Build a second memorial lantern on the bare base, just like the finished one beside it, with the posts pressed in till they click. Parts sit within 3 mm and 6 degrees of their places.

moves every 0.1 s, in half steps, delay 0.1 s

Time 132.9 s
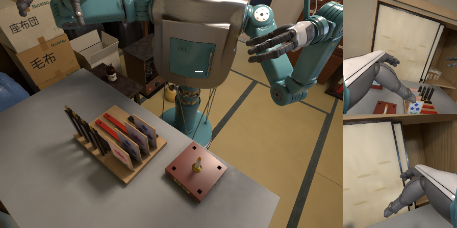C550 R432551366505545411410464477096t515488623i521606624m504606625e401584442 L550562355411545512527530591096t515512623i521394624m504394625e611620381

hold
B500496497
B500484489
B499469478
B498456468
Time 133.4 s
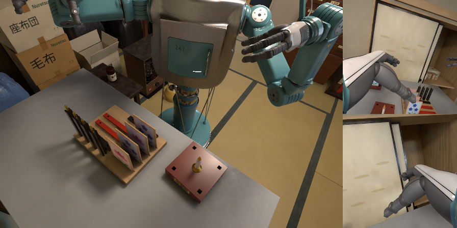C550 R427551369503545411409464479096t515488623i521606624m504606625e398584444 L544562356412545514529530591096t515512623i521394624m504394625e607620380

B497448463
B497445461
B497447462
B497453466
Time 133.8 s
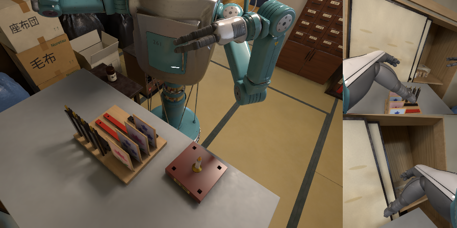C550 R391551390493545411407464490096t515488623i521606624m504606625e374584466 L507562363414545524540530587096t515512623i521394624m504394625e575620379

B498464473
B499478483
hold
hold
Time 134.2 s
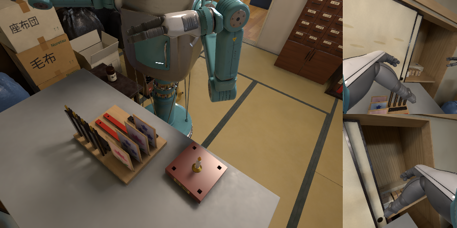C550 R371552405487545412407465496096t515488623i521606624m504606625e358584485 L484562370416545530546530584096t515512623i521394624m504394625e550620381

hold
hold
hold
hold
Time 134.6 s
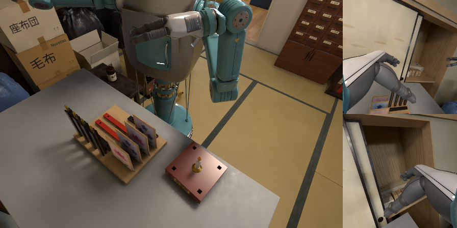C550 R373552404487545412407464496096t515488623i521606624m504606625e358584484 L486562369416545530546530584096t515512623i521394624m504394625e551620381

hold
hold
hold
hold
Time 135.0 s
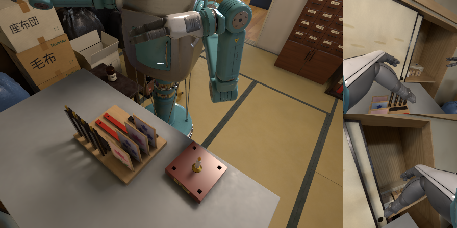C550 R373552404487545412407464496096t515488623i521606624m504606625e358584484 L486562369416545530546530584096t515512623i521394624m504394625e550620381

Li501500500
Li502500500m501500500
Lm502500500
hold
Li501500500
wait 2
L498502499i500502501
L482516494500500496500t500495501i500509501m500506500
L464532491501500491500t500489501i500514501m500512500
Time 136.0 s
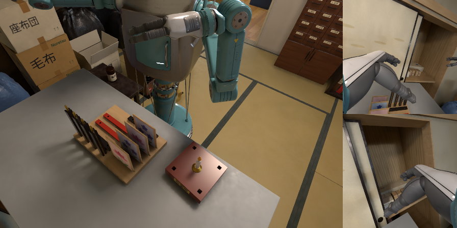C550 R373551404487545412407464496096t515488623i521606624m504606625e358584484 L485563369416545530546530584096t515512623i524396625m506394625e550620381

L444548484501502487500t500488501i500512500m500512500
L433558480503502483500t500487500i500510500m500512500
L427562479501502482500t500488500i500511500m500512500
L424564479501502482500t500488500i500511500m500512500
